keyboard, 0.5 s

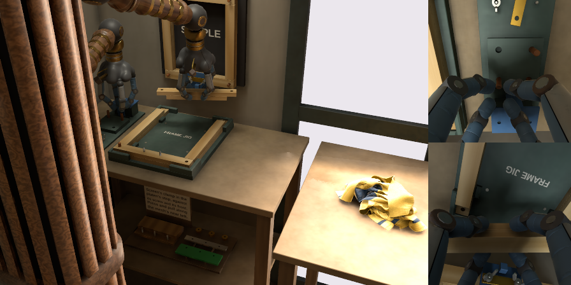R -68 743 1556, 0 99 14, -66 -11 74, 50, tips 0 -35 178, 34 -1 178, -1 35 178, -34 1 177. L -356 816 1604, 0 100 0, -93 0 -37, 24, tips 0 22 179, 22 0 179, 0 -22 179, -22 0 179. Base. Camera 895, -1 52 85, 100 1 0

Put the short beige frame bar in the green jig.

R> a25 f8 w40 i1 e17 l1 x15 middle 0 -1 -1
